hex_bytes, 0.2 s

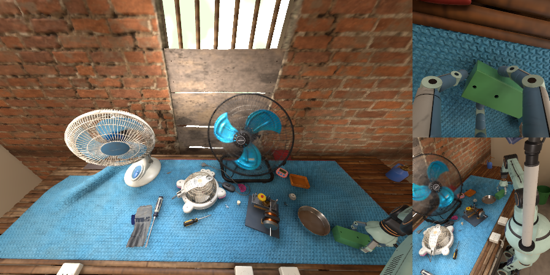R 772 811 231, -1 100 0, -93 -1 36, 67, tips 0 -36 146, 40 19 146, -40 20 146. Base. Camera 1569, 0 60 80, 100 0 0

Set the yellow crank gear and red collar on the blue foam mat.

8008008008008008007148007D27F27EB8107F28158017FD800800800
